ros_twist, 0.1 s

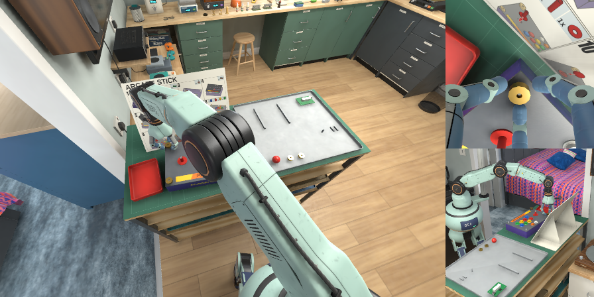R 434 509 77, 0 0 -100, 61 -79 0, 34, tips 0 -25 146, 22 13 147, -21 12 147. Base. Camera 43 219 673, 56 7 -83, 13 -99 0

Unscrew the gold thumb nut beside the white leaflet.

twist: {linear: {x: 0.000, y: 0.000, z: 0.000}, angular: {x: 0.00, y: 0.00, z: -2.26}}
gripper: {position: 0.032}
thumb: {thumb_x: 0.000, thumb_y: 0.027, thumb_z: -0.003}
index: {index_x: -0.020, index_y: -0.017, index_z: 0.007}
middle: {middle_x: 0.020, middle_y: -0.015, middle_z: 0.002}
cmd_vel: {linear: {x: 0.000, y: 0.000}, angular: {z: 0.00}}
